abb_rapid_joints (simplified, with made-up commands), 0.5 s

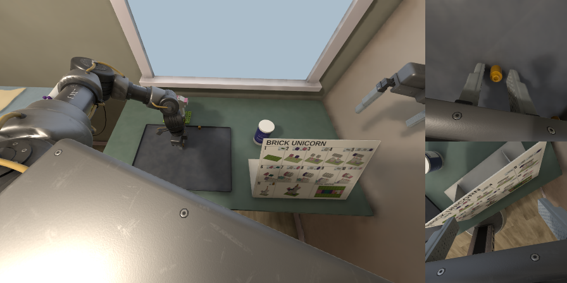R joints 130 30 -127 97 -72 32 151, 543 -287 427, 0 0 -100, 0 -100 0, 110. L joints 72 45 -113 98 -56 -17 67, 437 342 25, 0 0 -100, 96 28 0, 32. Torso joints 806. Head 23 58. Camera 113 27 737, 48 20 -85, 39 -92 0
T_ROB_R: MoveAbsJ [130.0,29.9,-126.7,96.5,-71.9,32.1,150.6], v10, fine, tool0;
T_ROB_R: g_MoveTo 110.0;
T_ROB_L: MoveAbsJ [72.2,45.3,-113.4,98.2,-55.6,-17.3,66.8], v10, fine, tool0;
T_ROB_L: g_MoveTo 31.9;
Set_torso [806.0];
Set_head [22.9,58.4];

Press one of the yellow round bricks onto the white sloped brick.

T_ROB_L: MoveAbsJ [71.9,45.2,-113.4,97.8,-55.2,-17.3,66.2], v10, fine, tool0;
T_ROB_L: g_MoveTo 11.9;
